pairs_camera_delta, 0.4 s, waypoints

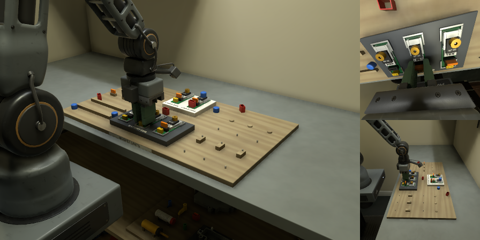R -89 -8 890, 3 90 44, 77 27 -59, 18. Base. Camera 426, -2 -90 -43

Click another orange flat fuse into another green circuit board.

position x=-1 y=+1 z=-1 rotation rx=-0.1 ry=-0.2 rz=+0.4 grip=+15 | base forward=+0 left=+0 turn_left=+0.0
